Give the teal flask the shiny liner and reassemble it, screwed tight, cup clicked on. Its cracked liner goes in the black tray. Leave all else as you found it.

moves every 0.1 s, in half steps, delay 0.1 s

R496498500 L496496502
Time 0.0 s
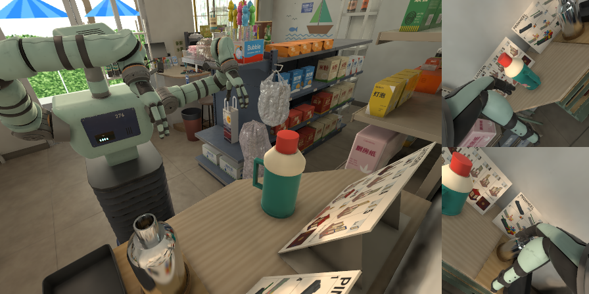C532 R460560366500600500555500416081t513490603i518589604m503590605e376520360 L514570433500600500445500584080t513510603i518411604m503410605e498569512

L496498500
hold
Re504496500 Le498494504
R498498502e504490498 L498496502e496490508
Re504488498 Le496488510
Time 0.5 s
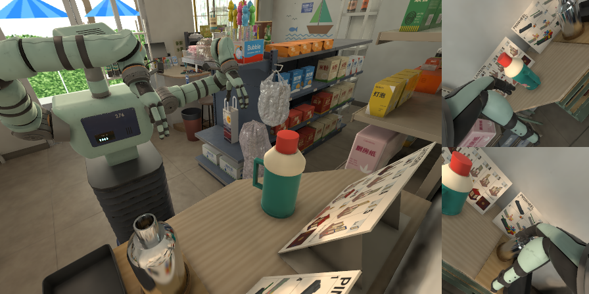C532 R460560366500600500555500416081t513490603i518589604m503590605e376520360 L514570433500600500445500584080t513510603i518411604m503410605e498569512

R496500502e504488498 Le496486510
Re502486498 L496500500e493484512
R496500498e502484498 Le493480512
Re504482498 Le493480512
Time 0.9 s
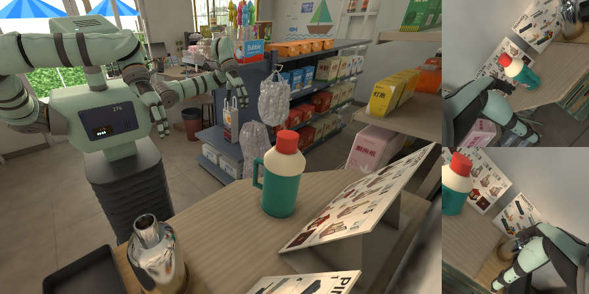C532 R460560366500600500555500416081t513490603i518589604m503590605e376516360 L514570433500600500445500584080t513510603i518411604m503410605e497565515

Re504480498 Le493480514
Re504480498 Le493478514
Re506480498 Le493480512
Re506480498 Le493478512
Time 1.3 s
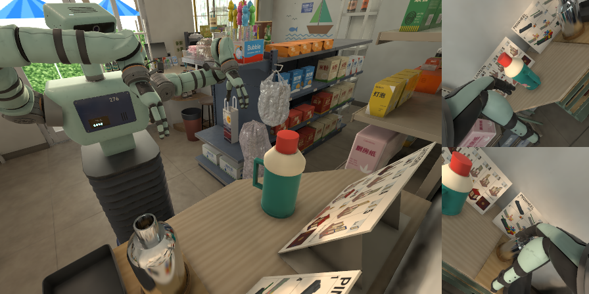C532 R460560366500600500555500416081t513490603i518589604m503590605e376511359 L514570433500600500445500584080t513510603i518411604m503410605e495560518

Re506480498 Le493478512
Re506480498 Le494480510
Re506478500 Le494480510
R496498502e506480500 L496496502e494480508
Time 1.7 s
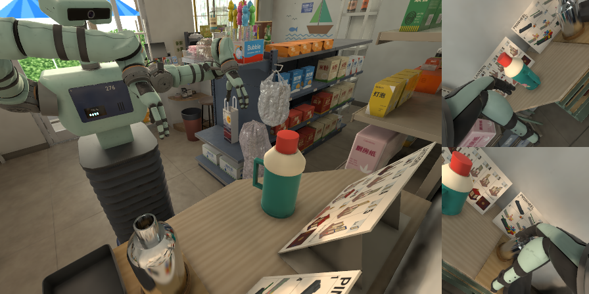C532 R460561366500600500555500416081t513490603i518589604m503590605e377506359 L514571433500600500445500584080t513510603i518411604m503410605e494555520

R496498502e506482498 Le494484508
Re506480498 Le494484506
Re508480498 Le494482506
Re508484498 L498496500e494486504
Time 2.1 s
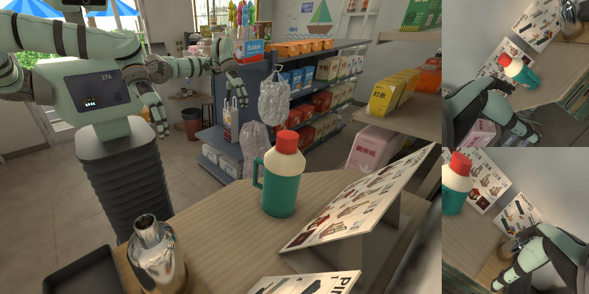C532 R460560366500600500555500416081t513490603i518589604m503590605e378501359 L514570433500600500445500584080t513510603i518411604m503410605e492551522

Le496490504
R496496500e504492500 L496496502e496492504
Re504492502 Le496496502
hold
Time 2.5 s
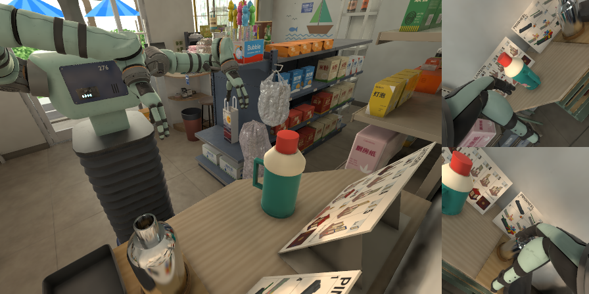C532 R460561366500600500555500416081t513490603i518589604m503590605e379498358 L514571433500600500445500584080t513510603i518411604m503410605e491548523

Re504496500 Le498498500
hold
hold
hold
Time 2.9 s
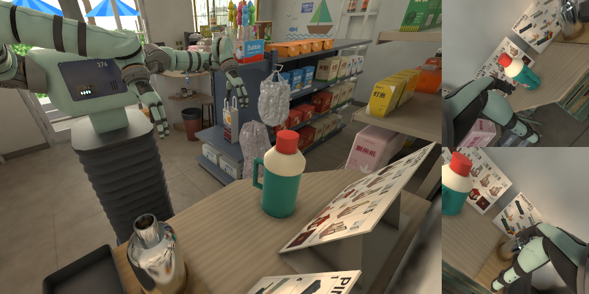C532 R460560366500600500555500416081t513490603i518589604m503590605e379497358 L514570433500600500445500584080t513510603i518411604m503410605e491547523

L498494500
hold
hold
Le500472508
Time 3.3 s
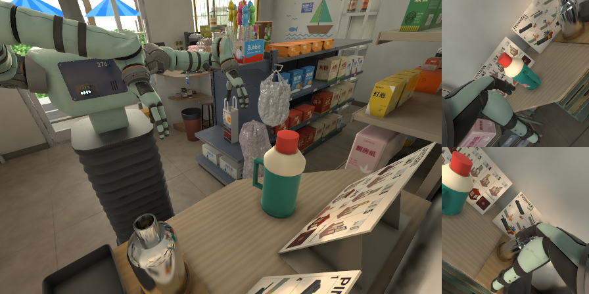C532 R460561366500600500555500416081t513490603i518589604m503590605e379497358 L514570433500600500445500584080t513510603i518411604m503410605e491547523

Le497442516
Re502500502 Le495432516
L496494502e494432510
Le494442506
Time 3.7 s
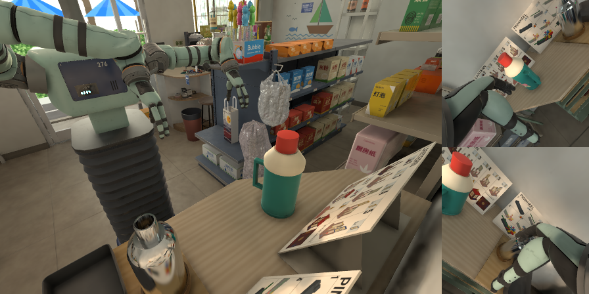C532 R460560366500600500555500416081t513490603i518589604m503590605e379497358 L514570433500600500445500584080t513510603i518411604m503410605e490537525

Le494446502
L492496498e496456496
L482496491e500472492
L465496480
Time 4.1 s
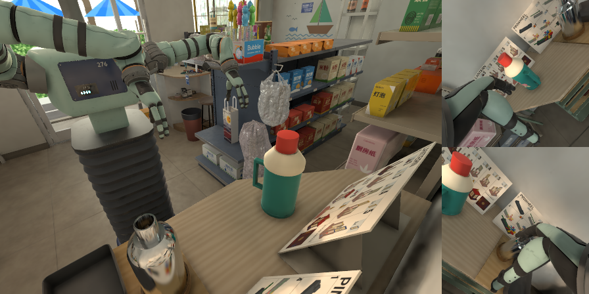C532 R460560366500600500555500416081t513490603i518589604m503590605e379497358 L514570433500600500445500584080t513510603i518411604m503410605e489525526

L444496467
L428496456
L417496448
L411496445
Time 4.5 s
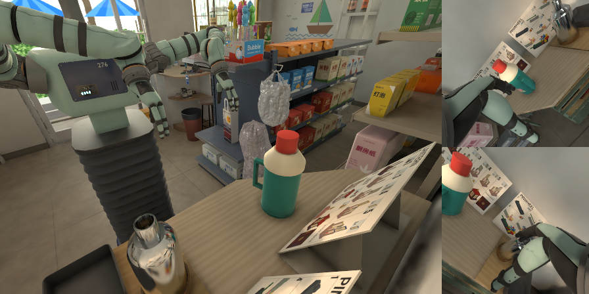C532 R460560366500600500555500416081t513490603i518589604m503590605e379497358 L503570426500600500445500584080t513510603i518411604m503410605e492517519

L409496445
L413496448
L420496452
L434496461e486452419
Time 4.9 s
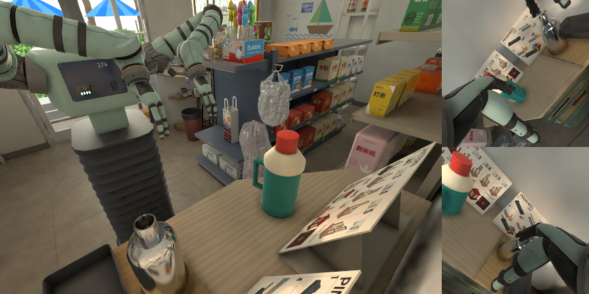C532 R460560366500600500555500416081t513490603i518589604m503590605e379497358 L484570414501600501445500584080t513510603i518411604m503410605e492498499

L455496474e493478448
L475498487e497494472
L488498497e500502490
hold
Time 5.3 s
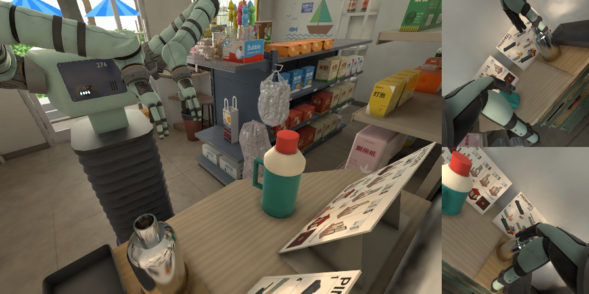C532 R460560366500600500555500416081t513490603i518589604m503590605e379497359 L474570407500600500445500584080t513510603i518411604m503410605e490490485

hold
hold
hold
hold
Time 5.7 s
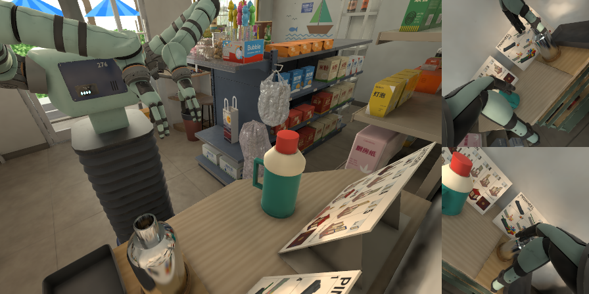C532 R460560366500600500555500416081t513490603i518589604m503590605e379497359 L474570407500600500445500584080t513510603i518411604m503410605e490491485

L494494500
R498496502 L494492500
hold
hold
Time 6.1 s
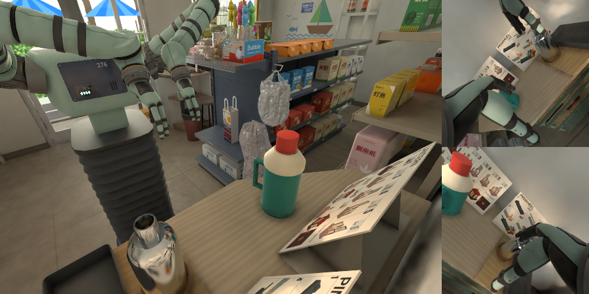C532 R460560366500600500555500416081t513490603i518589604m503590605e379497359 L473570407500600500445500584080t513510603i518411604m503410605e490490485

hold
B501502500
B504508501
B507516503
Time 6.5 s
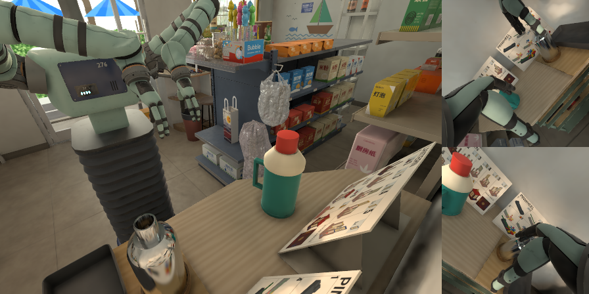C532 R460560366500600500555500416081t513490603i518589604m503590605e380497359 L473570407500600500445500584080t513510603i518411604m503410605e490490485

B511524504
B515532505
B518539506
B520546507
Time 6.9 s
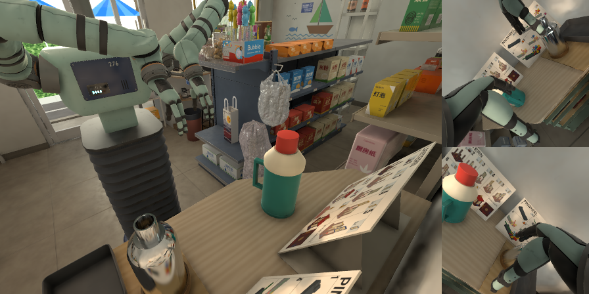C532 R474560369500600500556500417081t513490603i518589604m503590605e392497360 L487569410500600500444500583080t513510603i518411604m503410605e501490488

B523551508
B525555508
B526559509
B527561509
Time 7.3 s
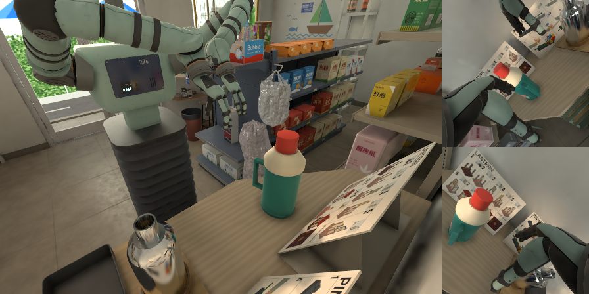C532 R502560375500600500558500419081t513490603i518589604m503590605e418497365 L514570417500600500442500581080t513510603i518411604m503410605e524490495

B528562509
B528562510
B527560509
B526557509
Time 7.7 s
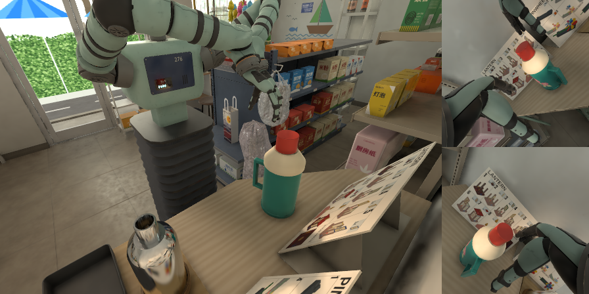C532 R535560384500600500560500420081t513490603i518589604m503590605e450497371 L545570426500600500440500580080t513510603i518411604m503410605e552490504

B524553508
B521548507
B519542506
B516536506
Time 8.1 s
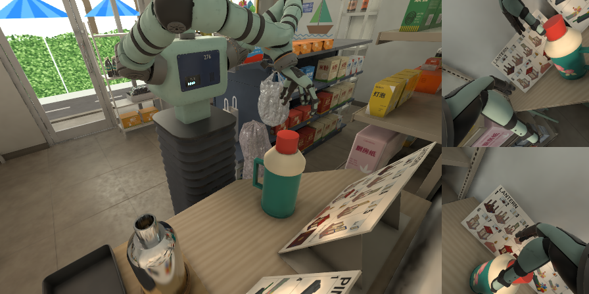C532 R561560392500600500562500422081t513490603i518589604m503590605e477497377 L570570434500600500438500578080t513510603i518411604m503410605e576490513

B513528505
B510520503
B506512502
hold
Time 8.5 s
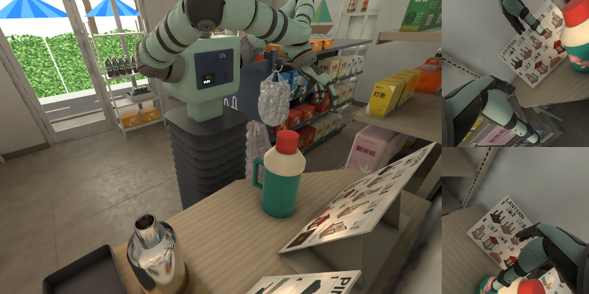C532 R574560396499600500563500423081t513490603i518589604m503590605e492497380 L583570439500600500437500577080t513510603i518411604m503410605e590490517

hold
hold
hold
hold
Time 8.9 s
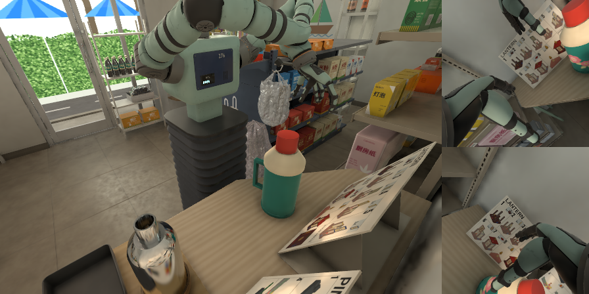C532 R573560396500600500563500423081t513490603i518589604m503590605e494497380 L582569438500600500437500577080t513510603i518411604m503410605e591490518

hold
hold
hold
hold
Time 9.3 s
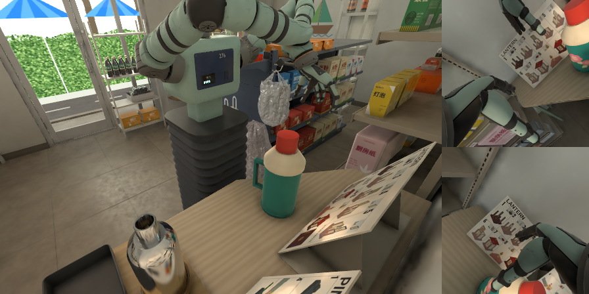C532 R575560397500600500563500423081t513490603i518589604m503590605e494497381 L583570439500600500437500577080t513510603i518411604m503410605e591490518

hold
hold
Le494490496
Le486480491
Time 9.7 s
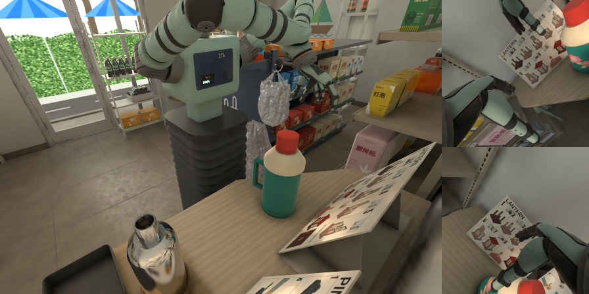C532 R574560396500600500563500423081t513490603i518589604m503590605e494497381 L582570438500600500437500577080t513510603i518411604m503410605e591490518

Rt500501500i500499500 L502496502t500496501i500504501m500504500
R494498498t500509503i500495502m500497501 L510492506498498498500t500490501i500510501m500510500
R492498498t500502500i500499500m500499500 L525488517496494496500t500489501i500512501m500512500
R492498498t500499500m500498500 L545480528494490494500t500487500i500512500m500512500
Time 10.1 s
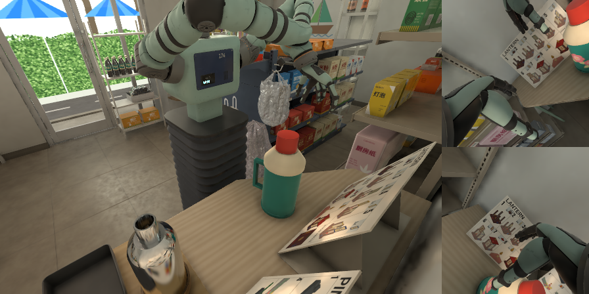C532 R574560396500600500563500423081t513494604i518586605m503588606e494497381 L585569440501600499436501577074t513504605i518418606m503417605e589489519

R492498498 L564476539492486492500t500495500i500501500m500501500
Ri500501500 L576474548491482490500t500485500i500509500m500505500
R492496498500498500500 L581476554490482492500t500497500i500503500
R490498494 L583480556490482494500t500498500m500505500
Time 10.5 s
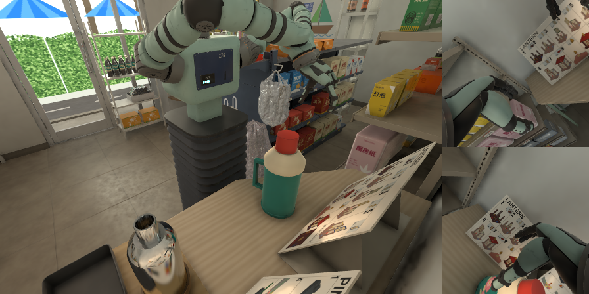C532 R573561396500600500564500423081t512491604i518588605m503587605e493497380 L600564449507600493428510569053t513492605i518427606m504424605e591499536

R488498491 L581486558488482495500t500497500i500501500m500501500e490608580
R487498489 L581496560488482497500t501483497i500511499m500505499e481604565
R485500489500498500500 L579510554488484501500t500499500i500501500m500501500e477594553
R483500489 L572536536486490507500t500505500m500502500e485578529
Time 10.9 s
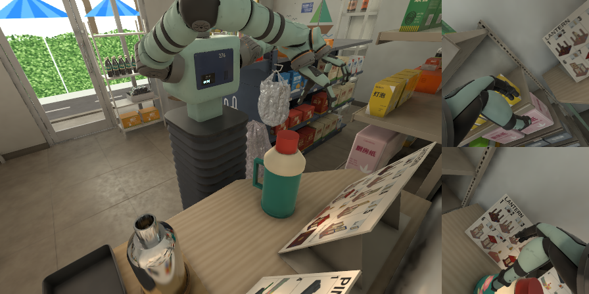C532 R571561394500600500564500423081t513491604i518588605m503587605e491497378 L619563461509598484420517558039t513483604i518434605m504429605e589523554

R483498487500498500500 L552554507485498511500e495546512
R483500487 L512558465487510511500e517504481
R481504485500498500500 L475554435492520510500e532484460
R481500483 L452538423496524506500e536488454
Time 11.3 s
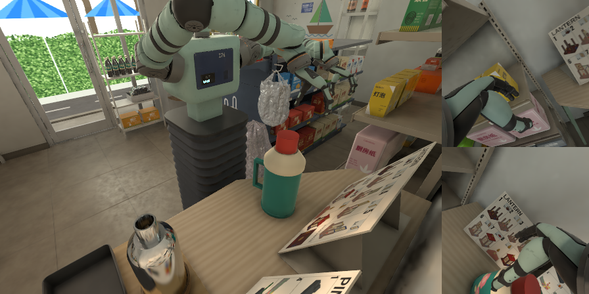C532 R568561391500600500565500424081t513491604i518588605m503587605e488497375 L627575458500597475420515559049t513491605i518430606m504430605e589533556

R479502483500498500500 L440528423498526504500e538530452
R477498485 L430516424500528500500
R479498487500498500500 L421510428500528498500
R479502487 L417508434500528496500
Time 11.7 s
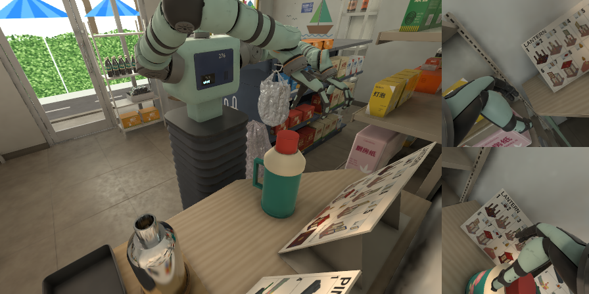C532 R564562387500600500567500425081t513491604i518588605m503587605e484497372 L613582441493597476433514573049t513491605i518430606m504430605e597537545

R479500485500498500500 L415504438500528494500
R479500485500496500500 L411502441500528492500
R477500483 L407500445500528490500
R477502483500498500500 L402498451503528488500
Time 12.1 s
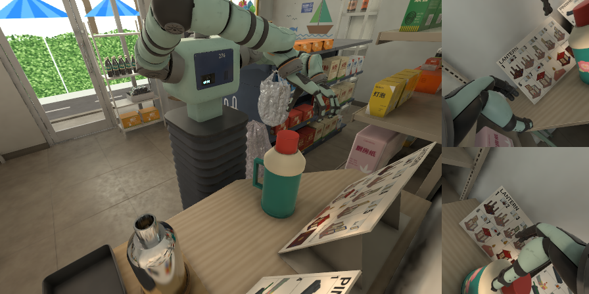C532 R560563384500600500568500427081t513491604i518588605m503587605e480497369 L595584428493597478451516586049t513491605i518430606m504430605e602551532

R479502485 L400498459503528488500
R479500485500498500500 L400498465501528486500
R479500485 L397496469501526484500
R479500485500498500500 L395498471503526484500
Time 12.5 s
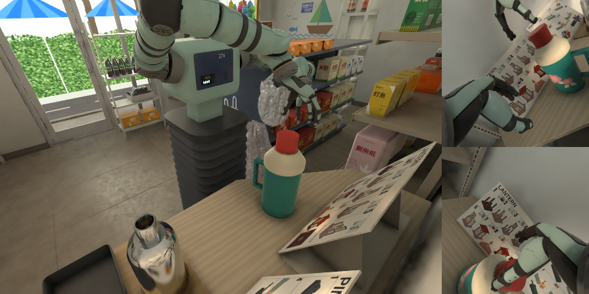C532 R556564380500600500569500428081t513491604i518588605m503587605e475497366 L573584418500598480472519594049t513491605i518430606m504430605e604560514

R479500485 L395498473503526484500
R481500485500498500500 L395498473501524484500
R483500487 L395498471501524482500
R483500487500498500500 L397500469501526478500e456524388
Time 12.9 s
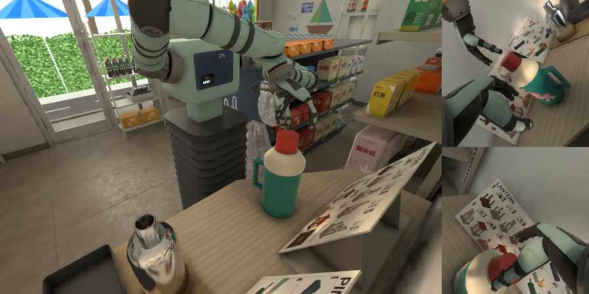C532 R552565376500600500570500429081t513491604i518588605m503587605e470497364 L551584412509598481493520598049t513491605i518430606m504430605e601567491

R485500489 L398502465499528474500e445516389
R486498491500498500500 L400504461499532470500
R486498493 L406508459500536464500
R488500493 L416514460498542452500
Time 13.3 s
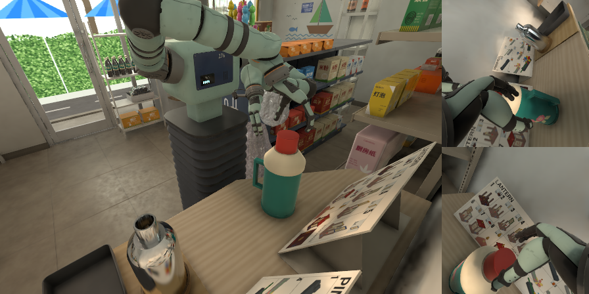C532 R549565374500600500572500430081t513491604i518588605m503587605e467498362 L529586403526594477520518596049t513491605i518430606m504430605e590570466

R490498496500498500500 L434516465495546446500
R494498498 L459516476495542448500
R496498500 L483518483494534456500
R498498500 L505524484495522472500
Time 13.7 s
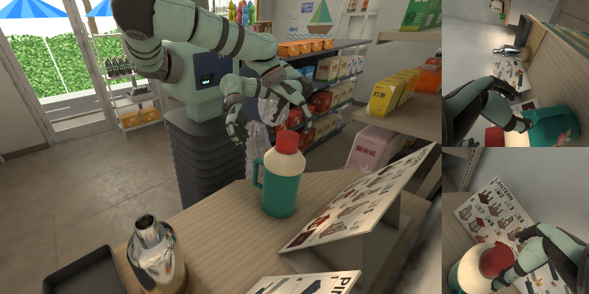C532 R547565372500600500572500431081t513491604i518588605m503587605e464498361 L518589395552577462554505584049t513491605i518430606m504430605e579564450

R498498500 L517526485499512486500
R496498500 L519522487500504494500e514486505
L514516491
L506506496
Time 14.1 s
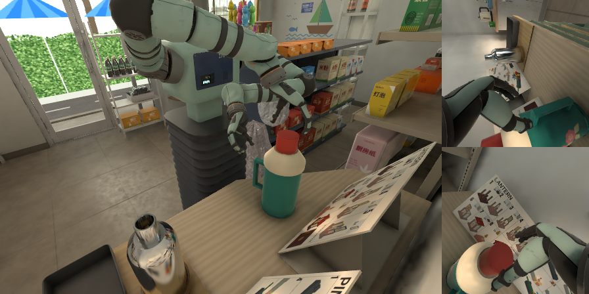C532 R547565372500600500572500431081t513491604i518588605m503587605e463498361 L521595391557570457561499580049t513491605i518430606m504430605e581561449

hold
hold
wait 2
L502498504
R498496504 L504498506
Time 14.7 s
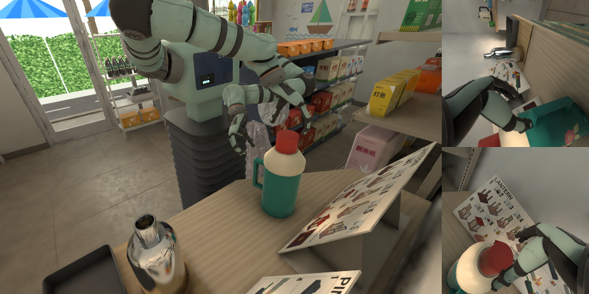C532 R547565372500600500572500431081t513491604i518588605m503587605e463498361 L521596391556571457561500580049t513491605i518430606m504430605e581560449

hold
R500496504
R500496504
hold
R500500502t500502501i500497501m500498500 L500500500t500497500i500502500m500503500
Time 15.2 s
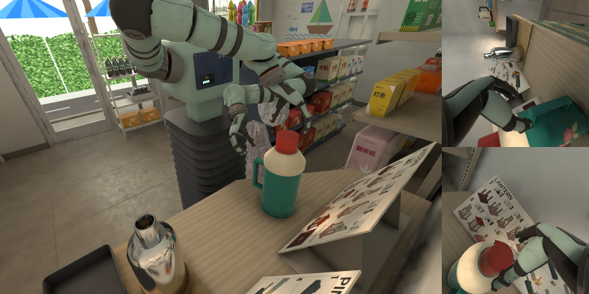C532 R546565372500600500572500431081t513491604i518588605m503587605e463498361 L522596391556571458560500580049t513491605i518430606m504430605e582560450

R502518502t500504501i500495501m500496500 L510510495498502500500t500495500i500504500m500505500
R502538504t500505501m500495500 L521518489498504500500i500504500m500505500
R502538504i500497500m500495500 L525524487t500495500i500505500m500505500
R502526502t500504500i500497499m500495500 L525526485t500496500i500505500m500505500
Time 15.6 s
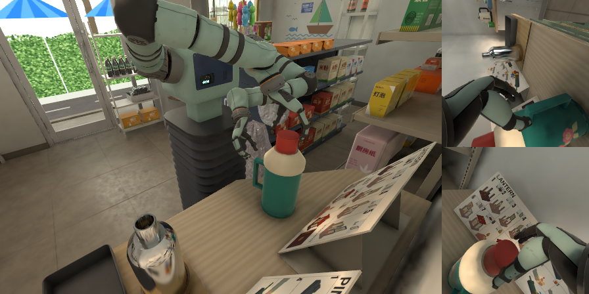C532 R547571372500600500572500431076t512494604i518582606m503583605e465500360 L525599389556570456562500579041t513487605i518433606m504434605e584560451

R500512502m500495500 L517520489t500496500i500506500m500505500
Ri500496500m500495500 L510512493t500496500i500506500m500505500
Rt500502499i500495500m500495500 L506506496t500496500i500506500m500505500
Rt500504500i500494500m500495500 L504504498t500496500i500506500m500505500
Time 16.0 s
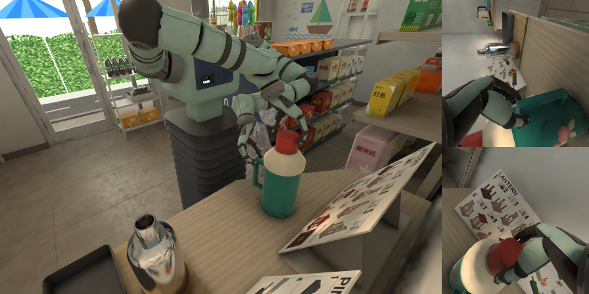C532 R547574372500600500572500431067t513498605i518579605m504577605e466503360 L529603386556570456562500579030t513483605i518440606m504440605e585560453

Rt500505500m500495500 Lt500496500i500506500m500505500
Rt500505500i500495500m500499500 Lt499495500i500506500m500505500
Rt500504500i500501500m500501500 Lt499495500i500507500m500505500
Rt500504500i500501500 Lt500495500i500501500m500505500
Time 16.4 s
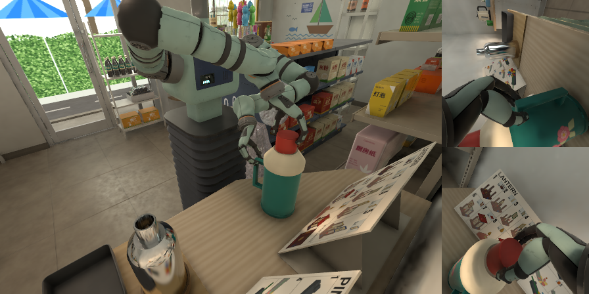C532 R547574372500600500572500431058t513503605i518573605m504574605e466503360 L529604386556571456562500579019t513478605i518446606m504446605e586560453

Rt500505500 Lt500495500i500499499m500505500
Lt501493498i500508498m500502499
Rt501515499i500489500m500494499 Lt502477491i499519493m500507496
R500498502t502530495i499478498m500489498 Lt505465482i498527488m500513493
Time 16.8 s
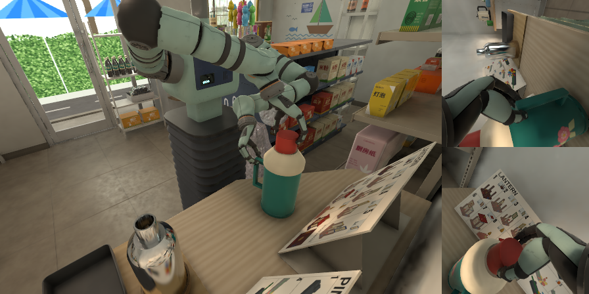C532 R547574372500600500572500431056t513506605i518575605m504575605e466503360 L529604386556570456562500579015t513476605i518448606m504448606e586560453

Rt503543487i499470494m500484497 Lt506461477i498528485m501514492
Ri499472495m500486498 Lt506461478i498528485m501514493
Rt504544485i499470493m501484497
Rm501484497
hold
R500494502 L498500502
R500492502 L498502502
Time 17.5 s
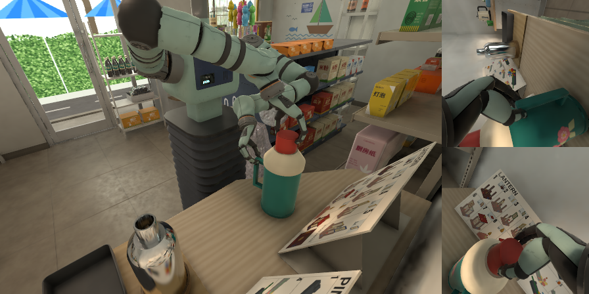C532 R547574372500600500572500431051t513508605i517572605m503572605e466503360 L529604386556570456562500579012t513474604i518450606m504449605e586560453

R500488502 L500504502
R498488502 L500506502
R498486500
R500484500 L500506502
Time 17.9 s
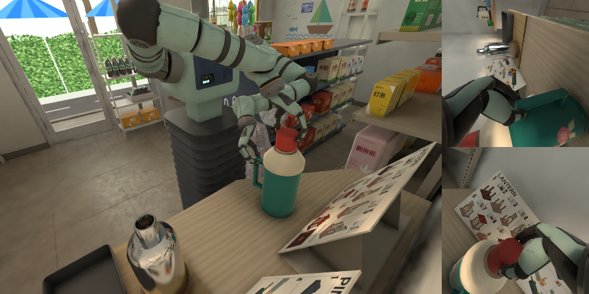C532 R547572372500600500572500431051t513508605i517572605m503572605e466502360 L529604386556570456562501579012t512474604i518450606m504449605e585561453

R500482502 L500504502
R500480502500502500500 L500500502
R500474500500512500500 L500498502
R498466500500524500500 L500498502
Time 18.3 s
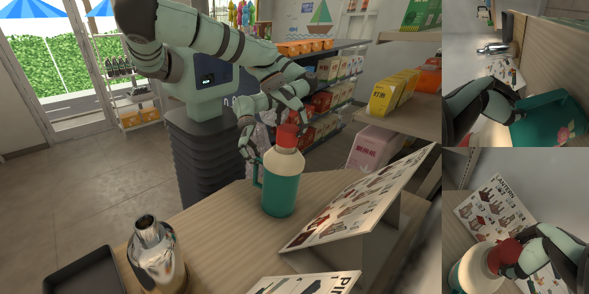C532 R547568372500600500571500429051t513508605i517572605m503572605e465500361 L529604386556570456562500579012t512474604i518450606m504449605e585561453

R488450491500538500500 L500498502
R475440479498548500500
R452460456498552500500
R433488433500552500500
